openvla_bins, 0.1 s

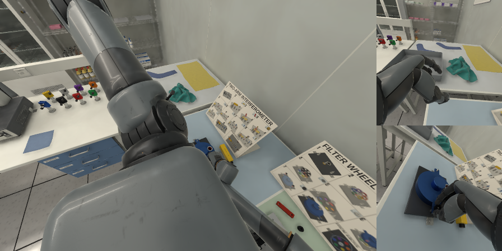R 130 219 715, -1 62 79, -5 -79 62, 12, tips 17 33 123, 25 62 124, 6 62 124, -13 40 60. L -111 -139 778, 46 11 88, 69 58 -43, 37, tips 17 -9 124, 27 -83 125, 6 -44 75, -13 -40 66. Base. Head 66 53. Camera 759, 0 -61 -79

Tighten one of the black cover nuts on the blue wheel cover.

128 128 128 128 146 151 1 128 128 128 128 128 128 128 127 128 128 128 127 128 128 128 128 128 128 100 128 128 128 128 128 128 128 128 128 128 128 128 128 128 128 128 128
